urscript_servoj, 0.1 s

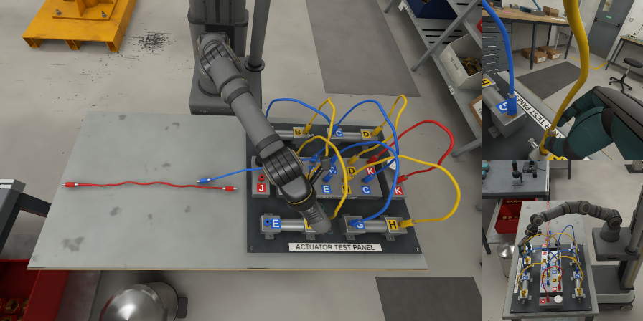R joints -5 55 35 44 -5 45 10, 635 311 932, -16 47 -87, 95 32 0, 9, tips 13 24 104, 13 55 105, 6 37 57. Torso joints 430. Base. Camera 753 80 1482, -45 4 -89, -2 100 5
servoj([-0.0897, 0.9656, 0.6177, 0.7692, -0.0871, 0.7927, 0.1833])
rq_move(226)
set_thumb([0.013, 0.024, 0.104])
set_index([0.013, 0.055, 0.105])
set_middle([0.006, 0.037, 0.057])
set_torso([0.430])
set_base([0.000, 0.000, 0.0000])

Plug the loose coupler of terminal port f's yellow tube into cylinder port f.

servoj([-0.0912, 0.9669, 0.6175, 0.7668, -0.0873, 0.7932, 0.1838])
rq_move(225)
set_index([0.013, 0.054, 0.105])
set_middle([0.006, 0.037, 0.061])
